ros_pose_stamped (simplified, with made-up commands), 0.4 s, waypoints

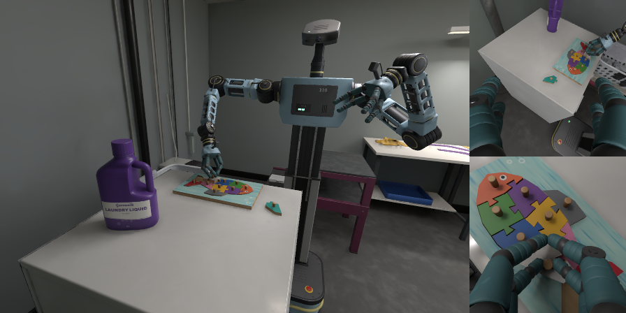R 399 -393 60, 48 38 -79, 72 -68 11, 0, tips 19 -7 130, 19 7 130, -19 13 131, -19 -12 131. L 443 113 382, 34 -69 -64, -85 -52 10, 112, tips 19 66 131, 19 -66 131, -19 -66 131, -19 66 131. Base. Camera 1255 -29 464, -90 -28 -33, -31 95 2
right_pose: {position: {x: 0.3989, y: -0.3928, z: 0.0599}, orientation: {x: -0.862, y: -0.392, z: -0.313, w: 0.077}}
right_gripper: {position: 0.0000}
right_thumb: {thumb_x: 0.0186, thumb_y: -0.0066, thumb_z: 0.1303}
right_index: {index_x: 0.0186, index_y: 0.0067, index_z: 0.1304}
right_middle: {middle_x: -0.0186, middle_y: 0.0132, middle_z: 0.1314}
right_ring: {ring_x: -0.0186, ring_y: -0.0121, ring_z: 0.1315}
left_pose: {position: {x: 0.4431, y: 0.1134, z: 0.3821}, orientation: {x: 0.800, y: -0.424, z: 0.346, w: 0.247}}
left_gripper: {position: 0.1117}
left_thumb: {thumb_x: 0.0186, thumb_y: 0.0661, thumb_z: 0.1310}
left_index: {index_x: 0.0186, index_y: -0.0662, index_z: 0.1310}
left_middle: {middle_x: -0.0186, middle_y: -0.0662, middle_z: 0.1310}
left_ring: {ring_x: -0.0186, ring_y: 0.0662, ring_z: 0.1310}
base: {forward: 0.0000, left: 0.0000, turn_left: 0.000}

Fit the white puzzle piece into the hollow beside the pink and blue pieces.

right_pose: {position: {x: 0.3981, y: -0.3929, z: 0.0583}, orientation: {x: -0.862, y: -0.392, z: -0.312, w: 0.076}}
right_thumb: {thumb_x: 0.0186, thumb_y: -0.0050, thumb_z: 0.1296}
right_index: {index_x: 0.0186, index_y: 0.0038, index_z: 0.1287}
right_middle: {middle_x: -0.0186, middle_y: 0.0072, middle_z: 0.1294}
right_ring: {ring_x: -0.0186, ring_y: -0.0060, ring_z: 0.1294}
left_pose: {position: {x: 0.4430, y: 0.1134, z: 0.3821}, orientation: {x: 0.799, y: -0.424, z: 0.346, w: 0.247}}
base: {forward: 0.0000, left: 0.0001, turn_left: 0.000}
